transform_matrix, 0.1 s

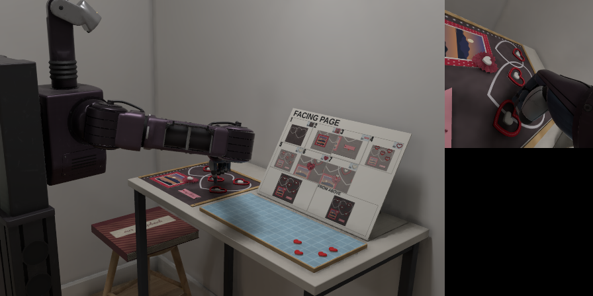R 540 -28 26, 2 1 -100, 80 60 2, 0, tips 18 37 68, 15 40 105, 5 36 63, -9 34 55, -19 33 50. Base. Camera -481 -1122 564, 67 69 -27, 72 -69 1
matrix: -0.605 0.796 0.018 0.540 0.796 0.605 0.010 -0.028 -0.003 0.020 -1.000 0.026; gripper: 0.000; thumb: 0.018 0.037 0.068; index: 0.015 0.040 0.105; middle: 0.005 0.036 0.063; ring: -0.009 0.034 0.055; little: -0.019 0.033 0.050
base: 0.000 0.000 0.000

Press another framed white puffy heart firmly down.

matrix: -0.605 0.796 0.019 0.568 0.796 0.605 0.010 -0.035 -0.004 0.021 -1.000 0.029; thumb: 0.019 0.038 0.068; index: 0.014 0.040 0.105
